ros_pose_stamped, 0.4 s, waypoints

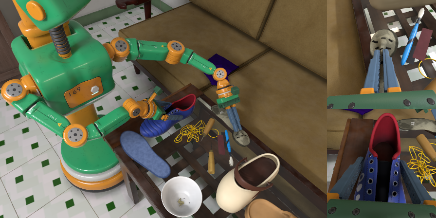R 277 285 493, 6 80 -60, 100 -7 0, 73. L 488 446 467, 75 -17 -64, -21 -98 0, 6. Camera 755 -148 1273, -50 40 -77, 61 79 1
right_pose: {position: {x: 0.2768, y: 0.2852, z: 0.4934}, orientation: {x: -0.656, y: -0.608, z: -0.326, w: 0.306}}
right_gripper: {position: 0.0734}
left_pose: {position: {x: 0.4884, y: 0.4462, z: 0.4669}, orientation: {x: 0.899, y: -0.097, z: 0.424, w: 0.047}}
left_gripper: {position: 0.0055}

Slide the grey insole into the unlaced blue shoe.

right_pose: {position: {x: 0.2772, y: 0.2856, z: 0.4912}, orientation: {x: -0.657, y: -0.608, z: -0.325, w: 0.304}}
right_gripper: {position: 0.0636}
left_pose: {position: {x: 0.4882, y: 0.4459, z: 0.4615}, orientation: {x: 0.901, y: -0.099, z: 0.419, w: 0.047}}
left_gripper: {position: 0.0047}
